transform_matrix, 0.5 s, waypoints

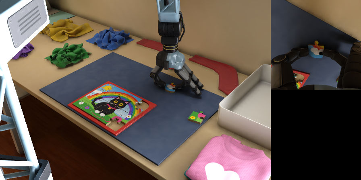R 677 -341 778, 0 -2 -100, -16 -99 2, 41, tips 0 -33 158, 30 120 161, 0 31 160, -30 123 158. Camera -423 -435 1520, 81 18 -56, 19 -98 -4
matrix: 0.986 -0.165 -0.005 0.677 -0.165 -0.986 -0.024 -0.341 -0.001 0.024 -1.000 0.778; gripper: 0.041; thumb: 0.000 -0.033 0.158; index: 0.030 0.120 0.161; middle: 0.000 0.031 0.160; ring: -0.030 0.123 0.158

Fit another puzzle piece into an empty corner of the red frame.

matrix: 0.993 -0.121 -0.004 0.675 -0.122 -0.992 -0.023 -0.339 -0.001 0.023 -1.000 0.800; gripper: 0.026; thumb: 0.000 -0.031 0.157; index: 0.030 0.119 0.162; middle: 0.000 0.028 0.159; ring: -0.030 0.114 0.166
